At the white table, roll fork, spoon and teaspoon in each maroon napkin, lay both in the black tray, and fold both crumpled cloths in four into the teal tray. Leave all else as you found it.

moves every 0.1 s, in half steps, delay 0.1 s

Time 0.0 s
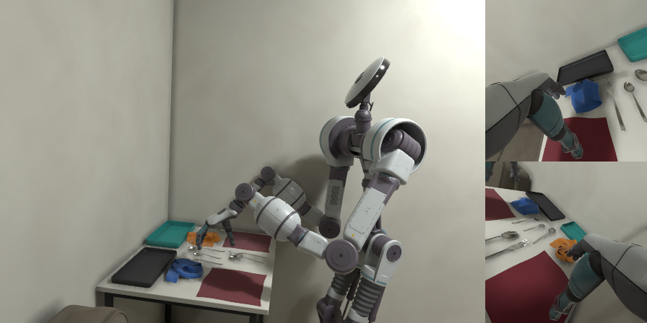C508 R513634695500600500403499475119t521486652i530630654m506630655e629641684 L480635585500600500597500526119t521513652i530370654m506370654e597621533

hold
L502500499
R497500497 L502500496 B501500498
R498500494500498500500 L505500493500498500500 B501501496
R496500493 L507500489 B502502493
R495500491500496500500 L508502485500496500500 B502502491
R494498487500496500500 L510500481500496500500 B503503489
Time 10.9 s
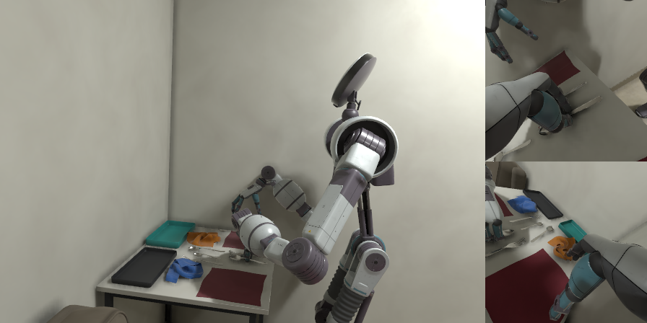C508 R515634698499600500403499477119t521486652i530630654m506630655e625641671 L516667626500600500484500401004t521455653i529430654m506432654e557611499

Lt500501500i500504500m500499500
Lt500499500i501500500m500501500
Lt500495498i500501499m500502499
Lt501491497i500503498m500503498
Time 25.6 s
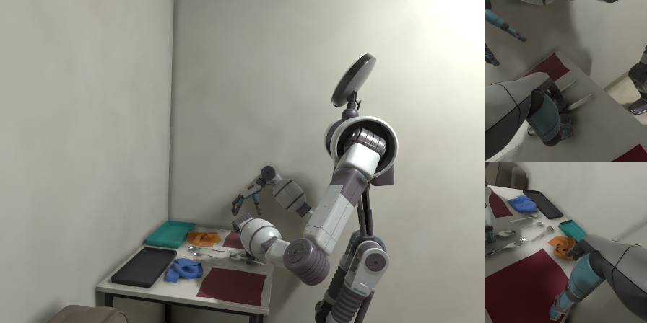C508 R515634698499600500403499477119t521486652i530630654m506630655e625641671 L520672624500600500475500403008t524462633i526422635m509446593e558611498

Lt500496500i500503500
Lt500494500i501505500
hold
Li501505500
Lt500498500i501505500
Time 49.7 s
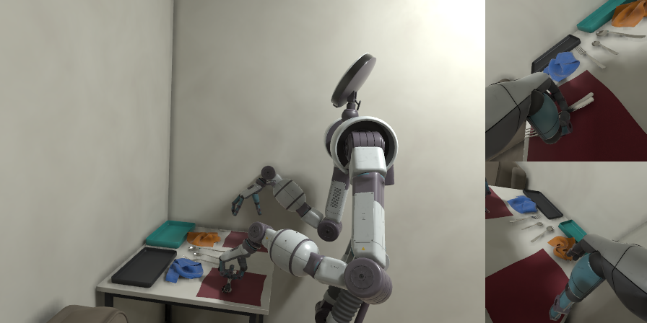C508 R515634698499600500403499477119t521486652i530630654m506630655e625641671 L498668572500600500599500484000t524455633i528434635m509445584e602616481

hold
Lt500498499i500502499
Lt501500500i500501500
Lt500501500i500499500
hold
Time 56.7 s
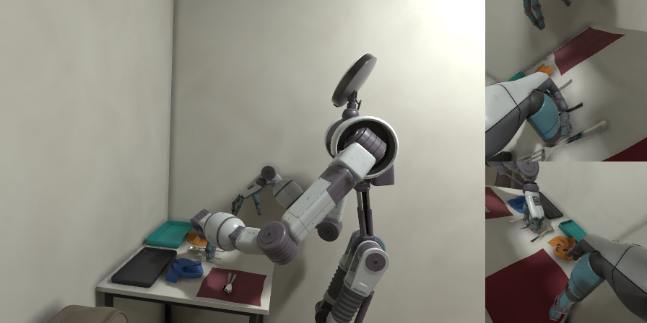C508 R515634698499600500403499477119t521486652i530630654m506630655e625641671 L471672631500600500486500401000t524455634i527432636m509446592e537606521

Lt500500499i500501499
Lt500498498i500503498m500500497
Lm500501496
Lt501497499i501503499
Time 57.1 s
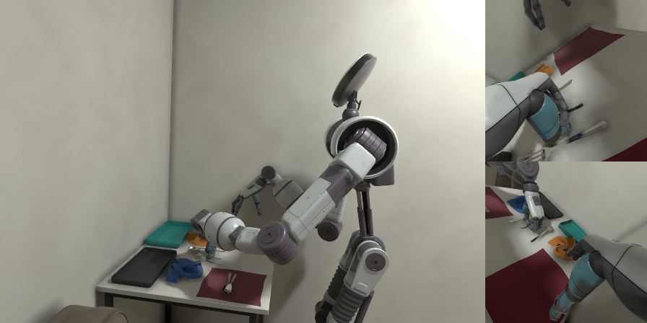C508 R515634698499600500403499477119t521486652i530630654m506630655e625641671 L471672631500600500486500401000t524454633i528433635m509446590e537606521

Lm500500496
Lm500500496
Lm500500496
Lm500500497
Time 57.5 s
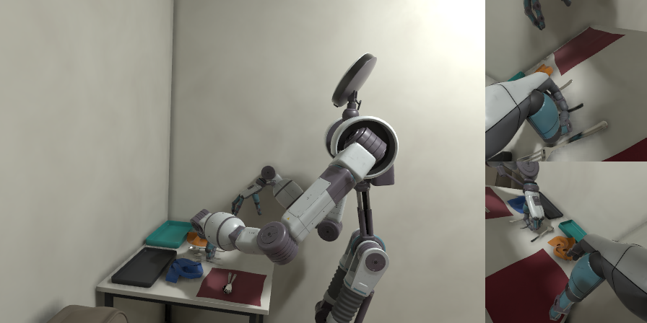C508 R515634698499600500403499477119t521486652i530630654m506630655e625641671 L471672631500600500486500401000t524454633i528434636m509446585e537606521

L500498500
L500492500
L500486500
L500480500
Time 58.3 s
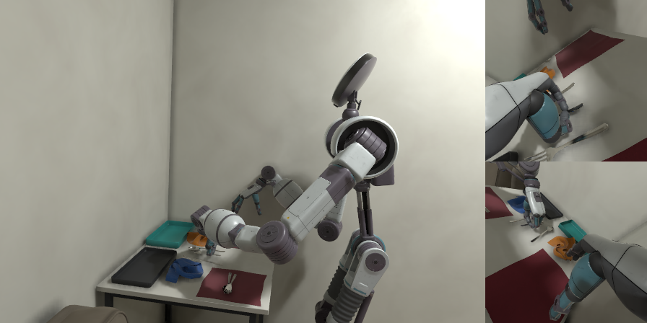C508 R515634698499600500403499477119t521486652i530630654m506630655e625641671 L471667631500600500486500401000t524454633i528434636m509446584e536605520

L500482500
L501482502
L500484500
L500482500
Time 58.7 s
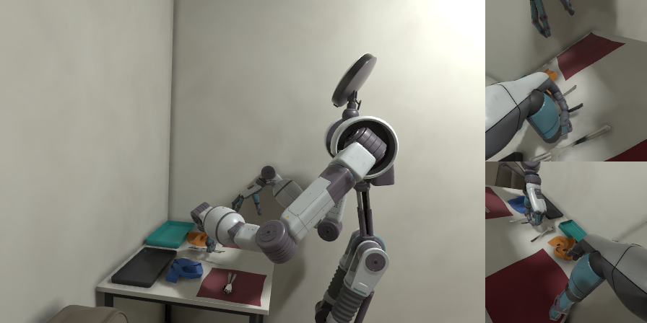C508 R515634698499600500403499477119t521486652i530630654m506630655e625641671 L471662631500600500486500401000t524454633i528434636m509446584e535604519

L500486500
hold
hold
hold
L506496492500494500500
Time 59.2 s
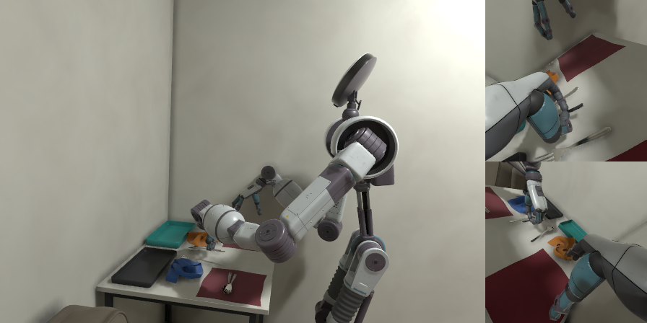C508 R515634698499600500403499477119t521486652i530630654m506630655e625641671 L471661631500600500486500401000t524454633i528434636m509446584e535603519

L510492484500486500500
L516488473500478500500
L519486470500474500500
L520484468500472500500
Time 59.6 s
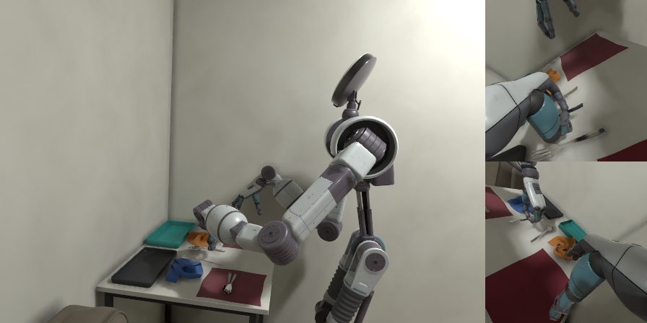C508 R515634698499600500403499477119t521486652i530630654m506630655e625641671 L474659627500600500497500400000t524454633i528434636m509446584e540604511

L520488468500470500500
L518490466501470502500
L520492468500472500500
L518492466500472500500
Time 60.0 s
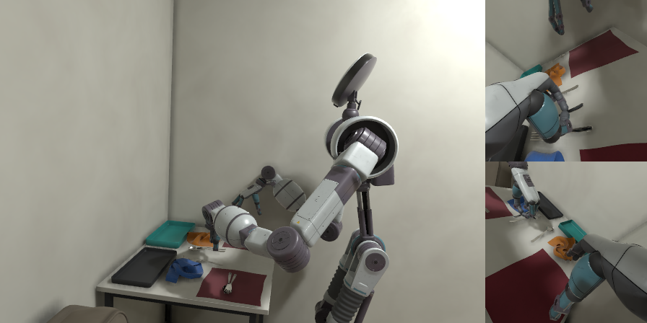C508 R515634698499600500403499477119t521486652i530630654m506630655e625641671 L478657620500600500519500402000t524454633i528434636m509446584e547605502

L518494466500472500500
L520498465500472500500
L519498463500472500500e537500460
L520500465500472500500e537502463
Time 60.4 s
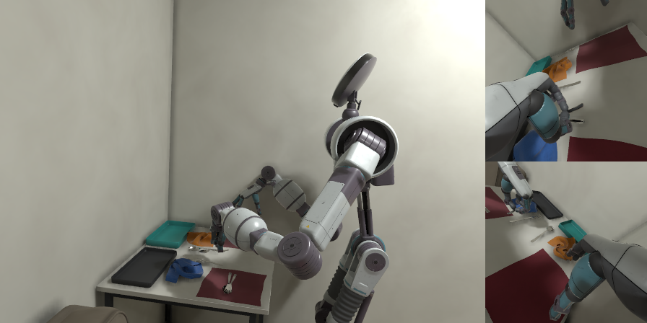C508 R515634698499600500403499477119t521486652i530630654m506630655e625641671 L482656613500600500538500408000t524454633i528434636m509446584e555605494

L519498463500472500500
L520500465500472500500
L517498462500472500500
L519500463500470500500
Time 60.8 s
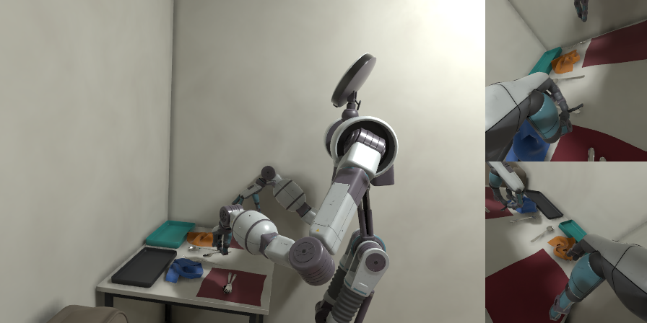C508 R515634698499600500403499477119t521486652i530630654m506630655e625641671 L486656604500600500559500419000t524454633i528434636m509446584e564606487

L519500463498470501500
L519500463498472501500
L516498463500472500500
L516500463500472500500
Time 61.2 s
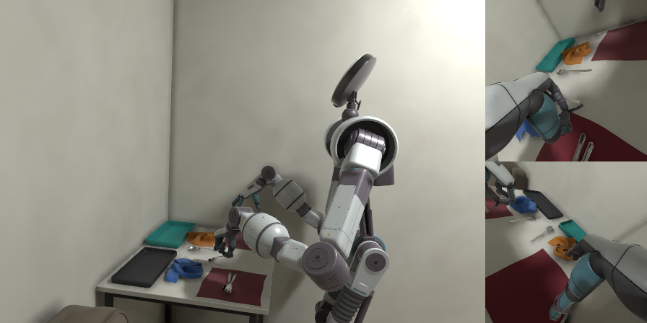C508 R515634698499600500403499477119t521486652i530630654m506630655e625641671 L489655597500600500573500431000t524454633i528434636m509446584e573608483

L516500463500472500500
L516500463497472500500
L514500461497472500500
L511500464498472501500
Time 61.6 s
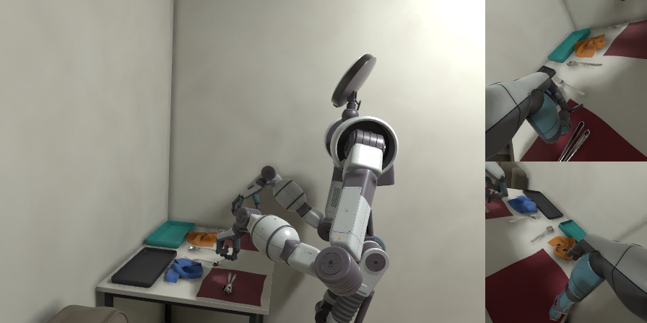C508 R515634698499600500403499477119t521486652i530630654m506630655e625641671 L492655589500600500585500448000t524454633i528434636m509446584e581609480

L511502464500470500500
L510504463500470500500
L510506463497472500500e530506495
L509510464497472500500
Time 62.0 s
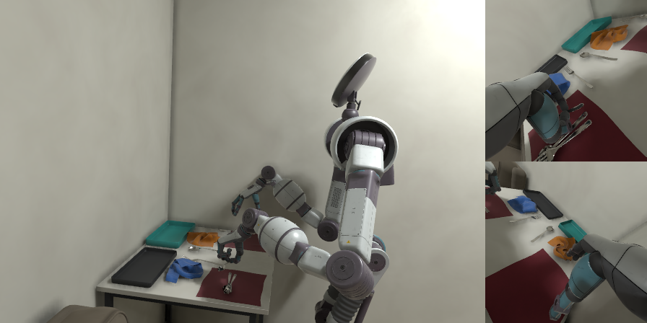C508 R515634698499600500403499477119t521486652i530630654m506630655e625641671 L495656582500600501594500467000t524454633i528434636m509446584e589611479

L507510465498472501500
L507510465500474500500
L507510468499476498500
L505508475497480500500
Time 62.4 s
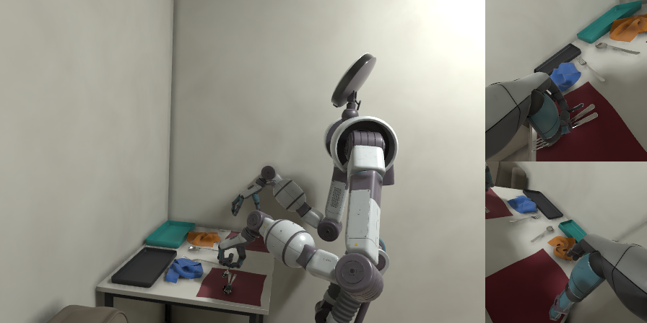C508 R515634698499600500403499477119t521486652i530630654m506630655e625641671 L496658574500600501599500486000t524454633i528434636m509446584e596613479

L504508483498484501500
L502504490
hold
hold
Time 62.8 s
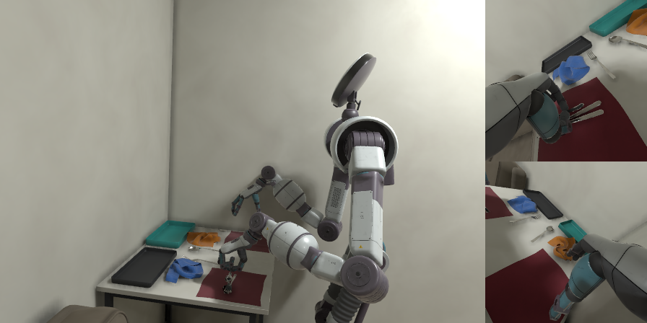C508 R515634698499600500403499477119t521486652i530630654m506630655e625641671 L497659571500600501600500495000t524454633i528434636m509446584e598614480

hold
L499524498499500498500
L499544496
L500542497
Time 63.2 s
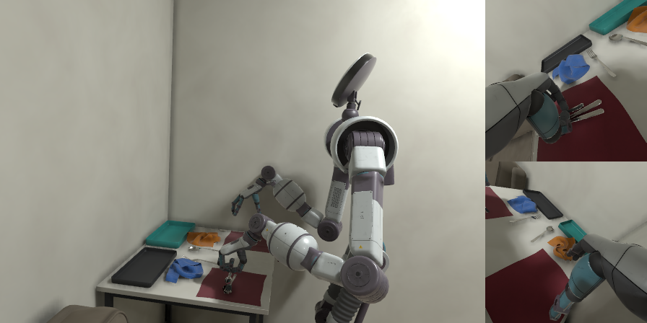C508 R515634698500600500403499477119t521486652i530630654m506630655e625641671 L497664570501600500600499495000t524454633i528434636m509446584e599615481

L499522498
L500514500
L501514502
hold
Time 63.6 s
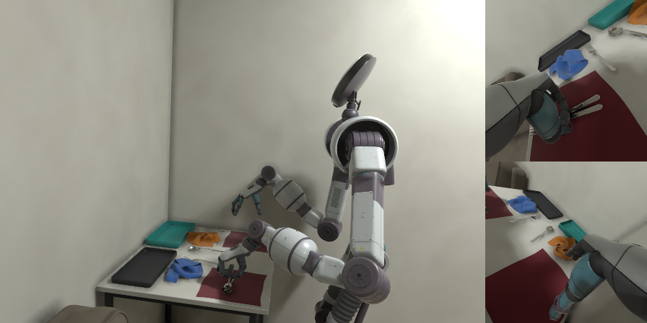C508 R515634698499600500403499477119t521486652i530630654m506630655e625641671 L497668570500600500600500495000t524454633i528434636m509446584e600616481

L500502500
hold
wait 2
Lt501498499i500501499
Lt499500500i500501500
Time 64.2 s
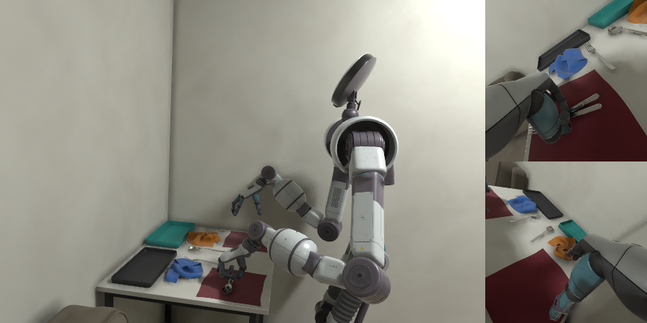C508 R515634698499600500403499477119t521486652i530630654m506630655e625641671 L497668570500600500600500495000t524454633i528434635m509446584e600616481

Lt500501500i500499500
hold
Lt500502500i500498500
Lt500502500i500498500
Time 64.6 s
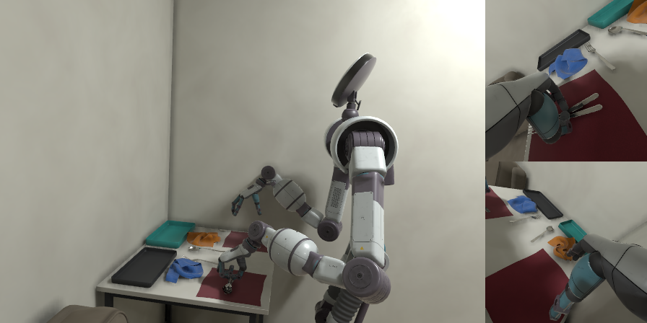C508 R515634698499600500403499477119t521486652i530630654m506630655e625641671 L497668570500600500600500495000t524455633i528433636m509446584e600616481

Lt500505500i499494500m500500501
Lt500508500i498490500m500500505
Li498490500m500500507
Lt500504500m500500507
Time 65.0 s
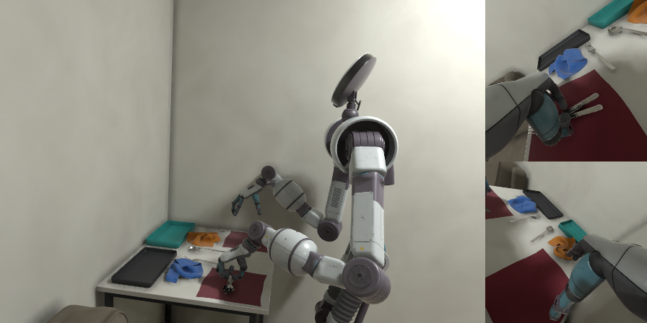C508 R515634698499600500403499477119t521486652i530630654m506630655e625641671 L497668570500600500600500495007t524462633i527424636m509446588e600616481

Lt501500500
Lt500499500
L500496500e495494494
L500486500m500500501
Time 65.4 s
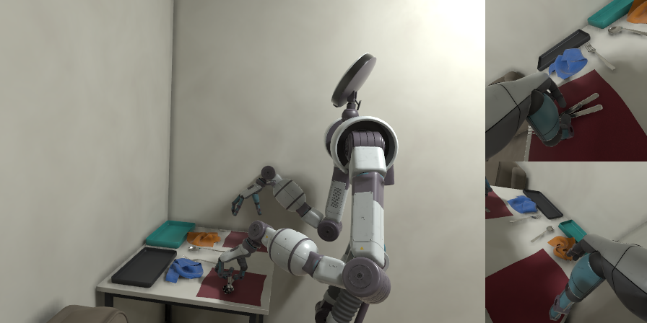C508 R515634698499600500403499477119t521486652i530630654m506630655e625641671 L497667570500600500600500495009t524462633i526421636m509446592e600615481

L500468500
L500448500
L500448500
L500470500
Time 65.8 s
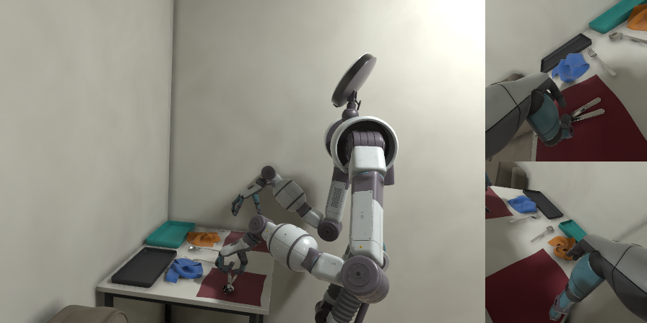C508 R515634698499600500403499477119t521486652i530630654m506630655e625641671 L497659570500600500600500495009t524462633i526421636m509446593e598613480

hold
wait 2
Lt500501501i500498502m500500501
Lt500508509i499488512m499498514
Lt500525519i500469519m498486538
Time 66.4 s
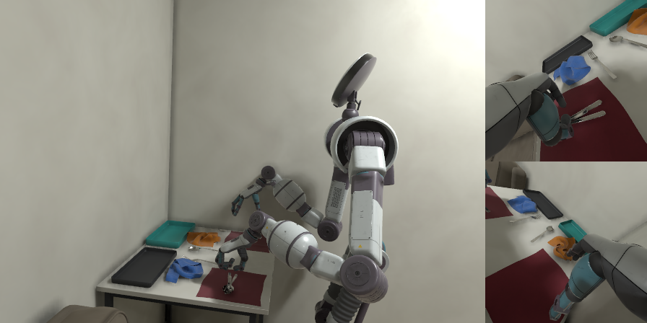C508 R515634698499600500403499477119t521486652i530630654m506630655e625641671 L497658570500600500600500495010t524463634i526420637m509446593e597613480

Lt500538519i501457515m497452556
Lt498542510i504464506m498429547
Lt499527501i505482500m499437524
Lt498513498i503493499m500470504
